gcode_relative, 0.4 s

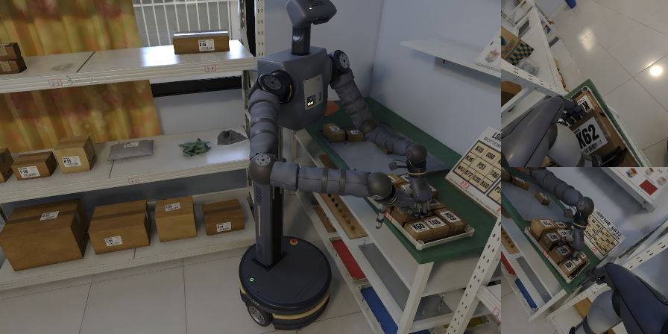R 559 -195 246, 3 13 -99, 23 96 14, 96, tips 15 -12 123, 21 106 124, 4 106 125, -13 107 122, -28 104 102. L 538 86 98, -22 14 -97, -82 52 26, 68, tips 15 -5 124, 21 -88 125, 4 -89 125, -13 -89 122, -27 -85 110. Base. Camera 807 -1077 940, -60 61 -52, 73 68 -4

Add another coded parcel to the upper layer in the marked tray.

T2 G91 G1 X-3.9 Y2.1 Z2.6 A0.0 B0.0 C0.0 S51.6
T2 M100 (thumb) 0.4 -10.2 0.1
T2 M100 (index) 0.0 7.0 0.0
T2 M100 (middle) 0.0 3.8 0.1
T2 M100 (little) -0.1 -1.5 0.4
